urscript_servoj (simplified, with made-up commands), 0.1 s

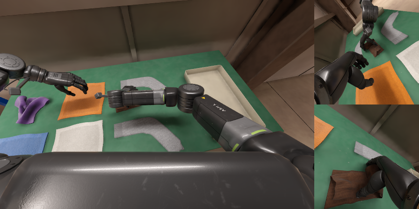R joints 61 -13 -93 76 20 -91 97, 422 178 839, 7 0 -100, 99 -10 7, 94, tips 15 -9 124, 21 99 126, 4 101 125, -12 100 122, -28 100 105. L joints 37 80 -41 90 123 -73 -78, 384 414 952, 2 -8 -100, -24 97 -9, 46, tips 15 -16 124, 21 -77 125, 4 -77 125, -13 -77 122, -27 -79 110. Torso joints 332. Base. Head 0 60. Camera 65 4 1406, 48 0 -88, 0 -100 0
right: servoj([1.0654, -0.2290, -1.6292, 1.3189, 0.3486, -1.5942, 1.6983])
right: rq_move(5)
right: set_thumb([0.015, -0.009, 0.124])
right: set_index([0.021, 0.099, 0.126])
right: set_middle([0.004, 0.101, 0.125])
right: set_ring([-0.012, 0.100, 0.122])
right: set_little([-0.028, 0.100, 0.105])
left: servoj([0.6472, 1.4040, -0.7214, 1.5673, 2.1496, -1.2721, -1.3596])
left: rq_move(133)
left: set_thumb([0.015, -0.016, 0.124])
left: set_index([0.021, -0.077, 0.125])
left: set_middle([0.004, -0.077, 0.125])
left: set_ring([-0.013, -0.077, 0.122])
left: set_little([-0.027, -0.079, 0.110])
set_torso([0.332])
set_base([0.000, 0.000, 0.0000])
set_head([-0.0001, 1.0513])

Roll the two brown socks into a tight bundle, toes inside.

right: servoj([1.0598, -0.2308, -1.6392, 1.3256, 0.3370, -1.6025, 1.7082])
right: rq_move(71)
right: set_thumb([0.015, 0.015, 0.126])
right: set_index([0.021, 0.090, 0.127])
right: set_middle([0.004, 0.096, 0.125])
right: set_ring([-0.012, 0.096, 0.122])
right: set_little([-0.028, 0.097, 0.107])
left: servoj([0.6481, 1.4032, -0.7212, 1.5665, 2.1489, -1.2731, -1.3590])
left: rq_move(132)
left: set_thumb([0.015, -0.017, 0.124])
